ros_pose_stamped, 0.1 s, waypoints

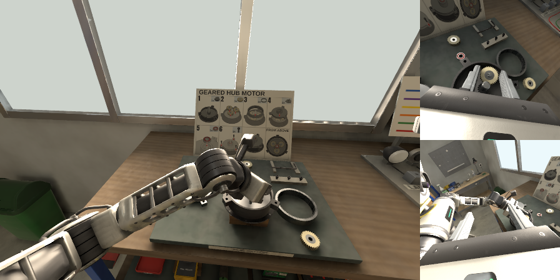R 298 -231 361, 22 95 -21, 96 -25 -14, 77. L 469 -91 107, 53 -54 -66, -72 -70 0, 44. Base. Camera 130 9 442, 86 8 -51, 10 -100 0
right_pose: {position: {x: 0.2983, y: -0.2311, z: 0.3608}, orientation: {x: -0.641, y: -0.439, z: -0.463, w: 0.426}}
right_gripper: {position: 0.0772}
left_pose: {position: {x: 0.4693, y: -0.0913, z: 0.1071}, orientation: {x: 0.838, y: -0.355, z: 0.382, w: 0.160}}
left_gripper: {position: 0.0438}
base: {forward: 0.0000, left: 0.0000, turn_left: 0.000}

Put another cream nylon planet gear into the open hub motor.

right_pose: {position: {x: 0.3104, y: -0.2282, z: 0.3125}, orientation: {x: -0.673, y: -0.431, z: -0.452, w: 0.395}}
right_gripper: {position: 0.0582}
left_pose: {position: {x: 0.4701, y: -0.0810, z: 0.1424}, orientation: {x: 0.840, y: -0.351, z: 0.382, w: 0.158}}
base: {forward: 0.0003, left: 0.0000, turn_left: 0.000}
